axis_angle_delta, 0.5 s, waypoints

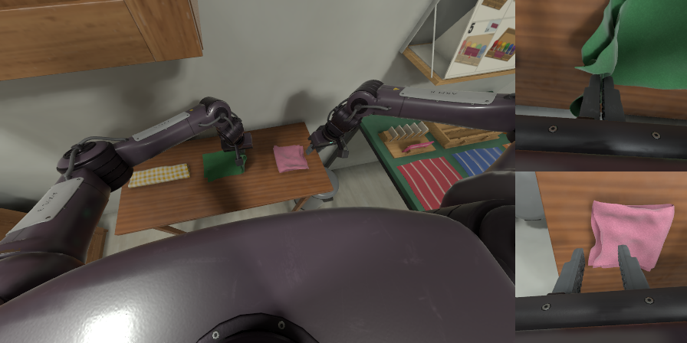R 455 -316 871, 14 14 -98, -11 99 13, 37. L 533 -28 844, 27 -12 -96, 10 99 -9, 2. Base. Head -12 63. Camera 118 -16 1457, 44 -9 -89, -20 -98 0

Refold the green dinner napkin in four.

right position: 0.0 0.0 0.0
left position: -0.1 7.6 1.2; rotation: -1.00 0.06 0.01 7.7; gripper: 0.4
base: 0.0 0.0 0.0
